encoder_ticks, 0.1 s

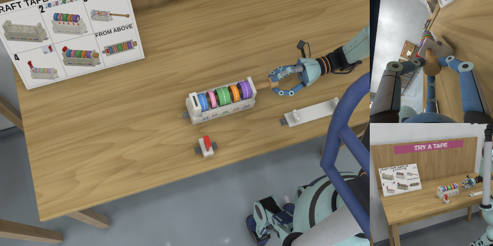R joints 22 57 103 67 91 11, 413 65 77, -1 99 -12, 1 -12 -99, 31, tips 0 -23 145, 21 12 145, -20 11 145. Torso joints 292. Base. Camera -21 514 1189, 32 -11 -94, -29 -96 1
2299,2694,3219,2815,3079,2179,31,0,-23,145,21,12,145,-20,11,145,292,0,0,2048

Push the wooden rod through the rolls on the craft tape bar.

2298,2694,3221,2816,3078,2177,16,0,-4,136,-6,-2,129,6,-2,129,292,0,0,2048
